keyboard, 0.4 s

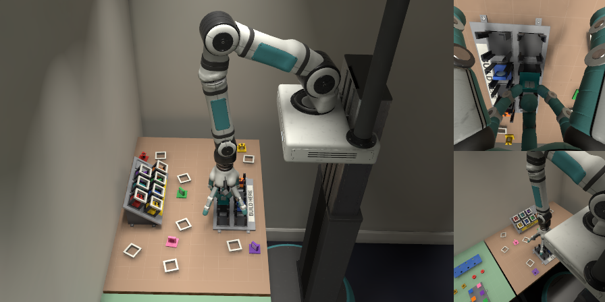R 24 1285 1239, 0 100 1, -62 0 78, 91, tips 0 -119 127, 111 -36 129, 12 17 148, 12 -17 93, -19 -7 148. Base. Camera 2219, 2 65 76, 100 -3 0

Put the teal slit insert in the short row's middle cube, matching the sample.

> f29 s1 x15
